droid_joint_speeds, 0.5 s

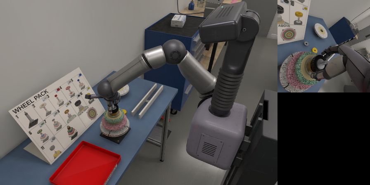R joints 142 -12 28 86 -48 -72 125, 513 -32 177, 1 0 -100, 31 -95 0, 59, tips 13 4 105, 20 75 105, 6 75 106, -9 34 56. Torso joints 726. Base. Camera 49 567 806, 38 -71 -59, -88 -47 0

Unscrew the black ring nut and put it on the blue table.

[-0.12, 0.03, 0.04, -0.15, 0.02, -0.20, 0.17, 0.27, 0.000, 0.000, 0.000, 0.000, 0.000, 0.000, 0.000, 0.000, 0.000, 0.000, 0.000, 0.000, 0.001, 0.000, 0.000, 0.000]
